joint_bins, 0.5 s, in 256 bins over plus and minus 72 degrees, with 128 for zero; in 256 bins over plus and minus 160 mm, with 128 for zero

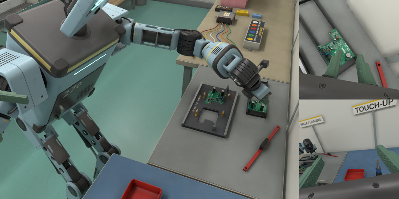R joints 34 54 72 137 -76 81 7, 331 -412 1207, 90 44 -7, 44 -90 -1, 110. L joints 114 26 -77 60 -140 95 86, 726 348 930, 33 54 -77, 85 -53 -1, 30. Torso joints 360. Camera 835 -645 1624, -42 66 -62, 84 54 1

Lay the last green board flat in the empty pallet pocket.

128 128 128 128 128 128 128 255 126 127 127 126 126 125 129 70 128
